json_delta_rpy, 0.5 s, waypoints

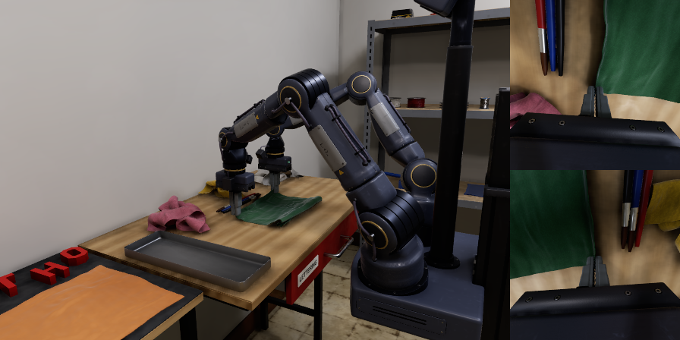R 533 -129 829, 1 1 -100, 100 2 1, 2. L 528 123 828, 2 0 -100, -100 -2 -2, 2. Base. Camera -106 1013 1219, 52 -82 -24, -85 -53 -3

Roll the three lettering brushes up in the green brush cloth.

{"right": {"position": {"x": 14.0, "y": -0.4, "z": -10.1}, "rotation": {"roll": -0.2, "pitch": 1.0, "yaw": 0.0}, "grip": 0.03}, "left": {"position": {"x": 14.4, "y": 0.3, "z": -10.1}, "rotation": {"roll": 0.0, "pitch": 1.0, "yaw": 0.0}, "grip": 0.03}, "base": {"forward": -0.1, "left": 0.2, "turn_left": 0.0}}
